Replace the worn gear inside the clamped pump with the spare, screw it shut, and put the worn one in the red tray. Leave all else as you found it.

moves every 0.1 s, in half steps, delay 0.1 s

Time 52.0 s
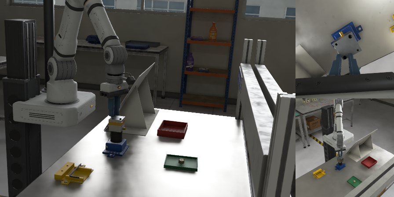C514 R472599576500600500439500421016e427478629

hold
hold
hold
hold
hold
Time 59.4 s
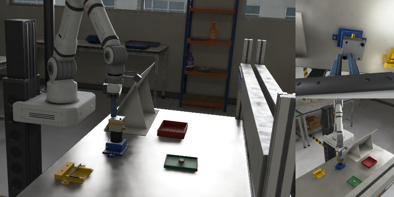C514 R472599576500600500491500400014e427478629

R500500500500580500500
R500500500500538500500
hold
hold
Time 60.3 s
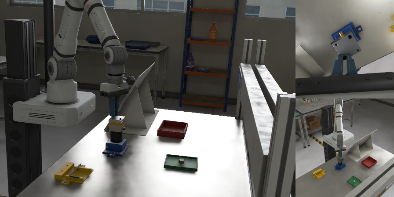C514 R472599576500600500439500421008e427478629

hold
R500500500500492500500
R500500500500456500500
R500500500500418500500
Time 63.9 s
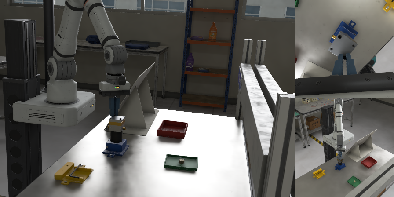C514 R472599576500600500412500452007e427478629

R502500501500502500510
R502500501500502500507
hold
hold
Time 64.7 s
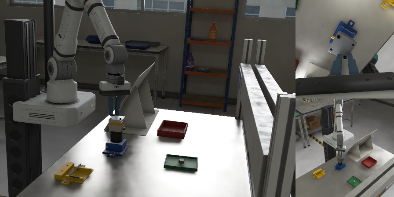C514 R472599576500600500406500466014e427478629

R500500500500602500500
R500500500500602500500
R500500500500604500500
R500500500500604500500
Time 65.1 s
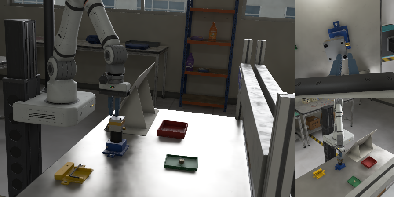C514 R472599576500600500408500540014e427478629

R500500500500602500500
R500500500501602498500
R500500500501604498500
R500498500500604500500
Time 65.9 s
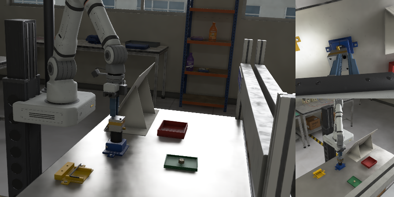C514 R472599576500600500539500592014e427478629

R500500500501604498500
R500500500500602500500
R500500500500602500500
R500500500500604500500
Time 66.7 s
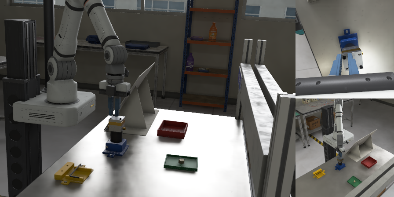C514 R472599576500600500592500461014e427478629

R500500500500602500500
R500500500500604500500
R500500500500604500500
R500500500500602500500
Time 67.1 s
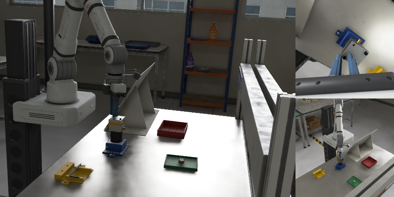C514 R472599576500600500538500408014e427478629

R500500500500602500500
R500500500500604500500
R500500500500596500500
R500500500498560499500
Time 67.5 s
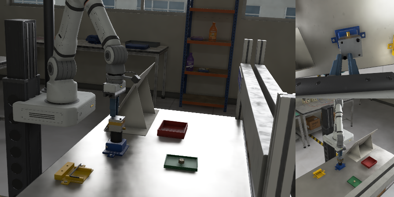C514 R472599576499600500462500407014e427478629

hold
R499498502500502500500
hold
R500500500500500500486
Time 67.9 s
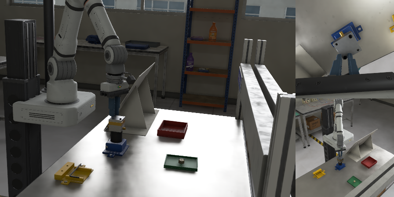C514 R472599576500600500439500421014e427478629

hold
R500500500
hold
R502500501500492500500
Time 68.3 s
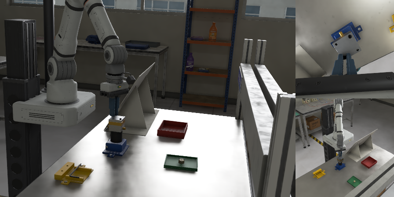C514 R472599576500600500439500421007e427478629

R502500501500456500500
R502500501500418500500
R502500501500400500500
R502500501500396500500
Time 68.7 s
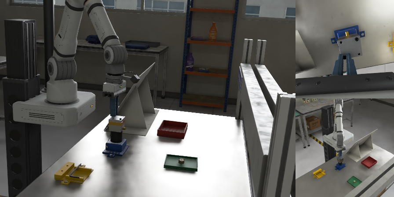C514 R472599576500600500476500403007e427478629

R502500501500396500500
R502500501500396500500
R502500501500396500500
R502500501500394500500
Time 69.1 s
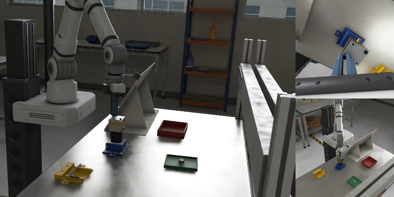C514 R472599576500600500551500414007e427478629

R502500501500394500500
R502500501500396500500
R500500500500396500500
R500500500500396500500
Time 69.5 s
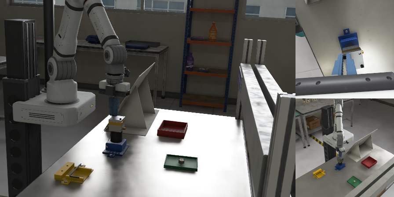C514 R472599576500600500597500475007e427478629

R501500498499396502500
R503500500499396502500
R503500500500396500500
R503500500500398500500
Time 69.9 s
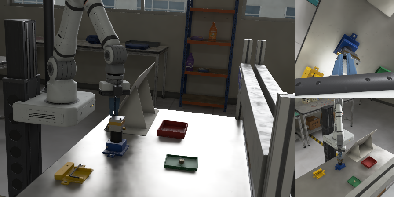C514 R472599576500600500586500551007e427478629

R503500500500398500500
R503500500500396500500
R503500500500396500500
R503500500500398500500
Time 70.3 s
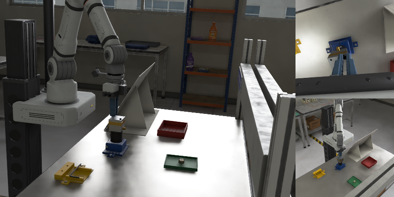C514 R472599576500600500525500597007e427478629

R503500500498398499500
R502500501498396499500
R502500501500396500500
R502500501500396500500
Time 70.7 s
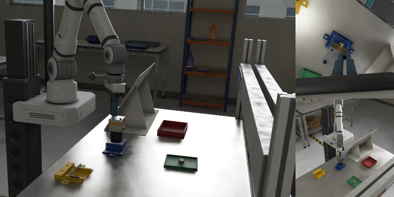C514 R472599576500600500450500586007e427478629

R502500501500396500500
R502500501500398500500
R502500501500398500500
R502500501500396500500
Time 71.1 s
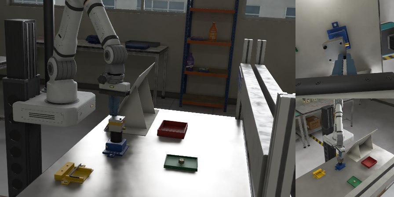C514 R472599576500600500403500526007e427478629

R502500501500396500500
R502500501500404500500
R502500501500440500500
hold
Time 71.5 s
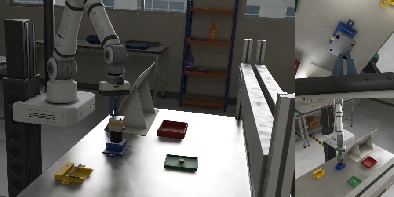C514 R472599576500600500410500456007e427478629

hold
hold
R502500501500500500510
R502500501500500500507
hold
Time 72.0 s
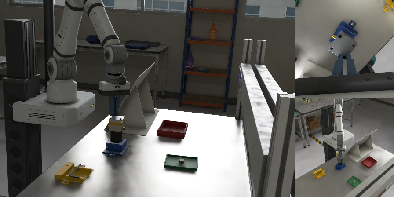C514 R472599576500600500412500452009e427478629

hold
R498498499500524500500
R500498500500566500500
R500500500501594498500
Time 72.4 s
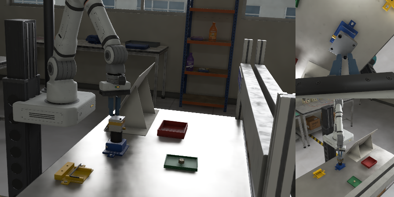C514 R472599576500600500409500458014e427478629

R500500500501602498500
R500500500500604500500
R500500500500604500500
R500500500500602500500
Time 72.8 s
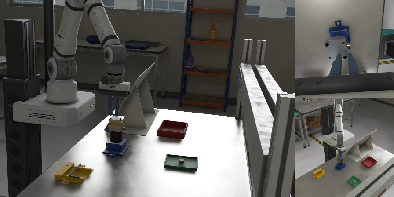C514 R472599576500600500405500531014e427478629

R500500500500602500500
R500500500500604500500
R500500500500604500500
R500500500500604500500
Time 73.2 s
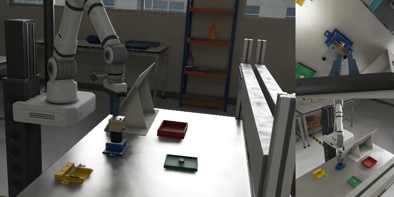C514 R472599576500600500454500589014e427478629

R500498500501602498500
R500498500501602498500
R498500499500604500500
R500500500500604500500
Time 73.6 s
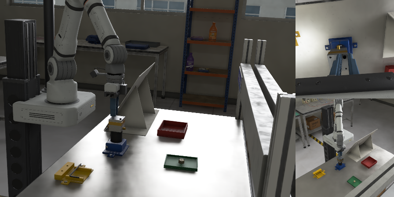C514 R472599576500600500530500595014e427478629

R500500500501604498500
R500500500501602498500
R500500500500602500500
R500500500500604500500
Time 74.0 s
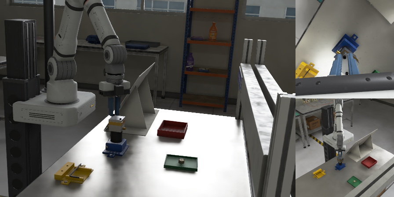C514 R472599576500600500589500547014e427478629

R500500500501604498500
R500500500501602498500
R500500500500602500500
R499498502500604500500
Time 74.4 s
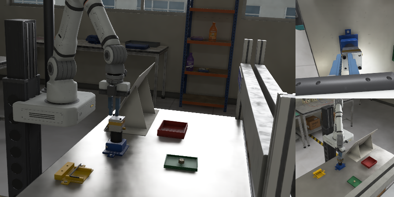C514 R472599576500600500596500471014e427478629

R499498502500604500500
R500500500501604498500
R501500498501602498500
R500500500500602500500
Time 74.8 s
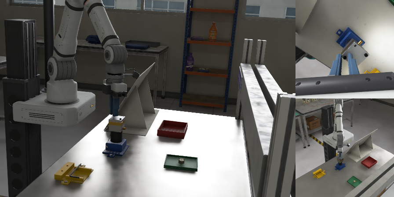C514 R472599576500600500547500412014e427478629

R500500500500604500500
R500500500500604500500
R500500500500602500500
R500500500500580500500
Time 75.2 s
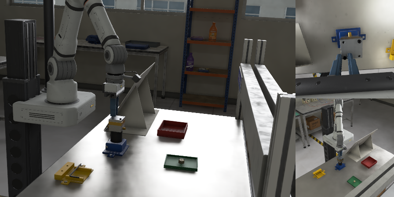C514 R472599576500600500471500404014e427478629

R500500500500538500500
R500500500500510500500
hold
hold
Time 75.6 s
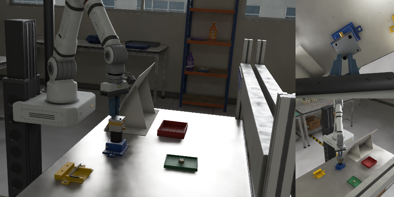C514 R472599576500600500439500421014e427478629

R500498500500498500486
hold
hold
hold
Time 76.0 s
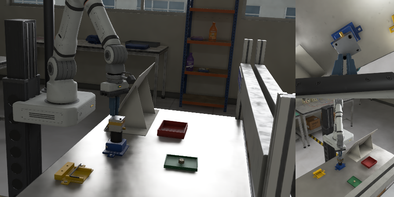C514 R472599576500600500439500421008e427478629

hold
hold
R499500502500478500500
R499500502500436500500
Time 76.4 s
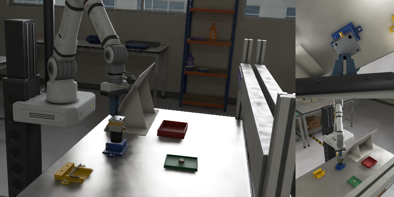C514 R472599576500600500441500419007e427478629

R499500502500406500500
R500500500500398500500
R500500500500398500500
R500500500500398500500
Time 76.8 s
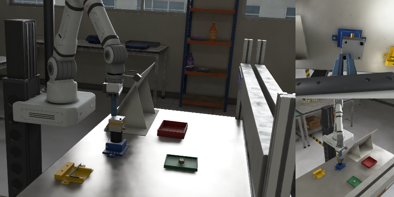C514 R472599576500600500505500400007e427478629

R500500500500396500500
R500500500499396502500
R500500500499396502500
R500500500500396500500
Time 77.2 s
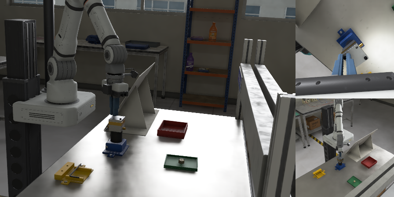C514 R472599576500600500574500433007e427478629

R501500498500398500500
R501500498500398500500
R501500498500396500500
R501500498499396502500
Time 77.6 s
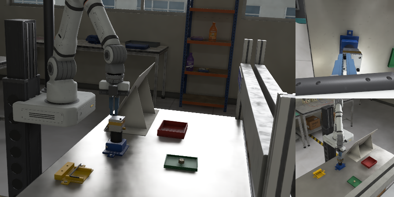C514 R472599576500600501600500505007e427478629

R501500498499398502500
R501500498500398500500
R503500500500396500500
R503500500498396499500
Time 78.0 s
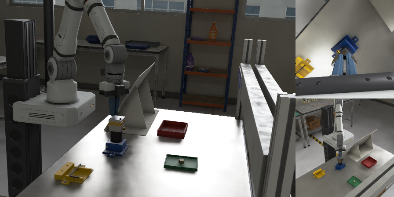C514 R472599576499600500568500573007e427478629

R503500500498396499500
R503500500500398500500
R503500500500398500500
R503500500500396500500
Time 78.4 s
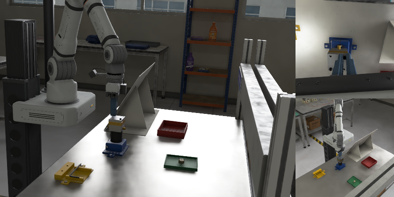C514 R472599576499600500497500600007e427478629

R503500500500396500500
R504500501500396500500
R503500502500396500500
R503500502500398500500
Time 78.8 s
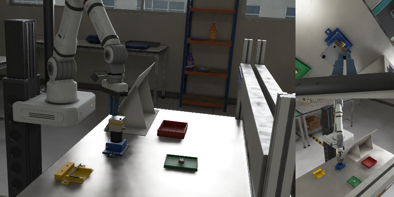C514 R472599576499600500427499568007e427478629

R503500502501398498500
R502500501501396498500
R502500501500396500500
R502500501500398500500
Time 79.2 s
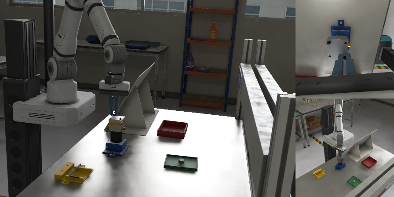C514 R472599576500600500400500497007e427478629

R500500503500420500500
R500500503500462500500
R500500503500490500500
hold
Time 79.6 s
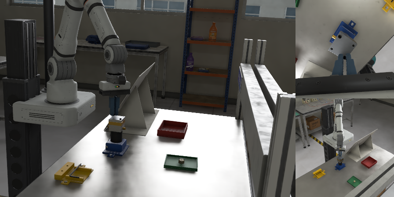C514 R472599576500600500412500453007e427478629

hold
R500500500500500500500
hold
hold
hold
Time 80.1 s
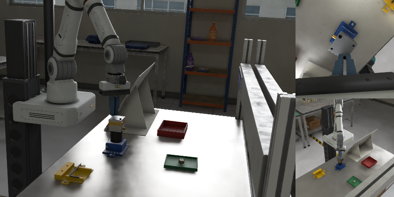C514 R472599576500600500412500452007e427478629

R500500500500502500510
R500500500500500500507
R500500500500500500500
hold
R500500500500518500500
